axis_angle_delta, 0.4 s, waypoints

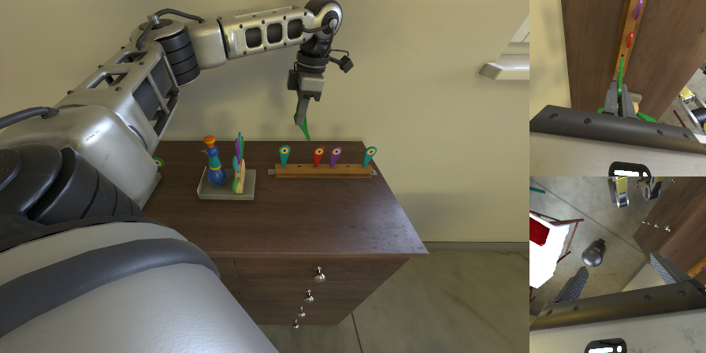R 280 -196 352, 0 0 -100, 0 100 0, 110. L 512 338 183, -5 6 -100, -72 -69 -1, 4. Base. Head 45 44. Camera 98 58 445, 52 51 -69, 70 -71 0

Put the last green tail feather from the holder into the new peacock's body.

right position: 0.0 0.0 0.0; rotation: -0.86 -0.51 -0.06 0.1
left position: -4.9 12.9 1.9; rotation: -0.73 -0.69 -0.04 15.3; gripper: 0.0
base: 0.0 0.0 0.0
head: -0.1 0.0
